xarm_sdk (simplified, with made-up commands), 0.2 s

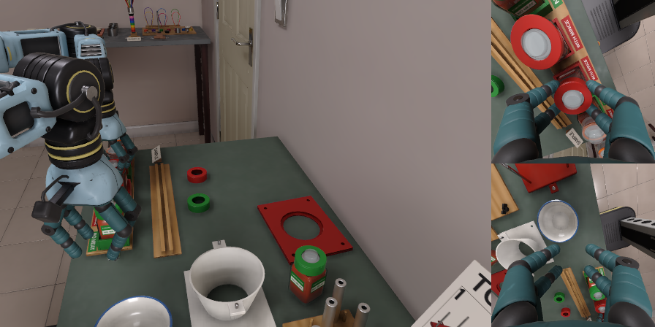R 373 -270 190, 0 1 -100, -95 31 0, 35, tips 19 -26 131, 19 25 131, -19 25 131, -19 -25 131. L 353 108 93, 0 0 -100, -87 49 0, 35, tips 20 25 130, 19 -26 131, -19 -24 130, -19 25 130. Base. Camera 472 -683 538, 22 83 -51, 97 -24 2
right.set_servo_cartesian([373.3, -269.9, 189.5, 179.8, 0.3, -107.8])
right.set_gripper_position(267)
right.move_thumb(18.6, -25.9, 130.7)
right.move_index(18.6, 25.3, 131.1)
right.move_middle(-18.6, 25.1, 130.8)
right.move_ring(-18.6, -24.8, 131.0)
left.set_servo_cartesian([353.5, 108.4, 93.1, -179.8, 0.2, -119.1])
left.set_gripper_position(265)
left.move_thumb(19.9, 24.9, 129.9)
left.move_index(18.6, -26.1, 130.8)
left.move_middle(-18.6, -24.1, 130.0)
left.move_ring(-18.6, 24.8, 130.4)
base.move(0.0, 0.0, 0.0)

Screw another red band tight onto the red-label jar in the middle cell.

right.set_servo_cartesian([373.4, -269.9, 189.5, 179.7, 0.3, -107.8])
right.set_gripper_position(271)
right.move_thumb(18.6, -26.1, 130.7)
right.move_index(18.6, 25.8, 131.1)
right.move_middle(-18.6, 24.7, 131.1)
right.move_ring(-18.6, -24.4, 131.1)
left.set_servo_cartesian([353.3, 108.7, 99.2, -179.8, 0.2, -119.1])
left.set_gripper_position(160)
left.move_thumb(18.9, 21.9, 129.4)
left.move_index(18.6, -17.6, 127.8)
left.move_middle(-18.6, -17.6, 128.5)
left.move_ring(-18.6, 17.3, 127.9)
base.move(0.1, 0.0, 0.0)
